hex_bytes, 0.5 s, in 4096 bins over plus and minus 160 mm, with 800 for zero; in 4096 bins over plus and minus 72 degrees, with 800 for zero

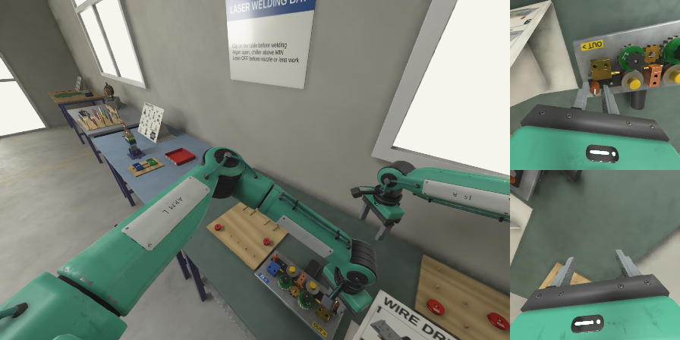R 392 501 416, 0 100 0, -11 0 99, 78. L 230 606 231, 0 100 -1, -46 1 89, 26. Base. Camera 692, 0 55 84, 100 0 0

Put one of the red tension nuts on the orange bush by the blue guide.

80080080080080080049F8087FF754807815800CAD800800800
